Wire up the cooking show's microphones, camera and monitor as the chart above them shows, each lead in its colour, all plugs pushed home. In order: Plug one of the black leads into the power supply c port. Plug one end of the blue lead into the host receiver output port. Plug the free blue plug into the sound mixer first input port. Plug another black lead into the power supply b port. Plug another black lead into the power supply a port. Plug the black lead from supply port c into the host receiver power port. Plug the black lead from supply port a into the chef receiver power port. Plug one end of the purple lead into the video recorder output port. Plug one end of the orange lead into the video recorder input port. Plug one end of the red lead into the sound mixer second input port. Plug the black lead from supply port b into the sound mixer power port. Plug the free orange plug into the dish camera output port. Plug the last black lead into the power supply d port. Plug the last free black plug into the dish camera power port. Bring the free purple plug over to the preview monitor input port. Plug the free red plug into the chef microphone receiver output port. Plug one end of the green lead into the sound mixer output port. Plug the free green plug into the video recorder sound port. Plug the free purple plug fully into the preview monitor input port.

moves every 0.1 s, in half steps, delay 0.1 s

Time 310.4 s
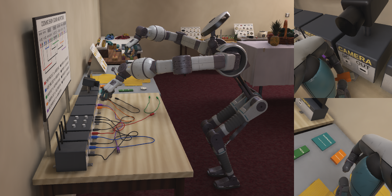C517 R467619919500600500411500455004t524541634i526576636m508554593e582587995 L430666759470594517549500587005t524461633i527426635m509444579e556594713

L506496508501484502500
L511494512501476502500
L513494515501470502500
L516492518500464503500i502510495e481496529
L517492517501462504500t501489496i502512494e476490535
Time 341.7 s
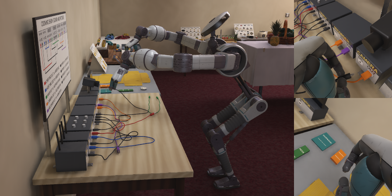C517 R467619919500600500411500455004t524541634i526576636m508554593e582586995 L440649764463591519514485598000t525457633i527433635m509444578e557592712

L493558460504472502500
L494556472503480500500t503483491i503516490
L493540480501486502500i503515490
L499520491501492502500t502487493i502511493m500499499
Lt501491496i500508496
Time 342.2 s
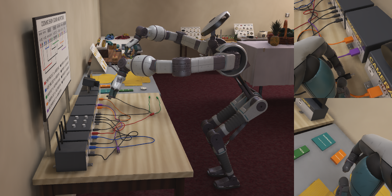C517 R467620919500600500411500455004t524541634i526576636m508554593e582586995 L438661755458590515493481598000t525457633i529433635m509444578e555598714

Lt502492496i501507496
Lm500501500
Lm500501501
L497502500499500498500
L487506499500498493500
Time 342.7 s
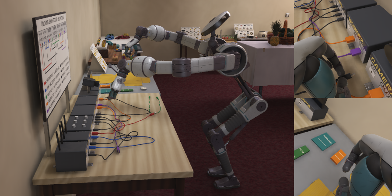C517 R467619919500600500411500455004t524541634i526576636m508554593e582586995 L438662755458589514491480598000t526457633i528432636m509444578e555599714

L474514499501498487500
L464520499501496484500e465500550
L462522495501496484500
L465518496501498487500t501490495i501510494
L473514497t501487494i502512493
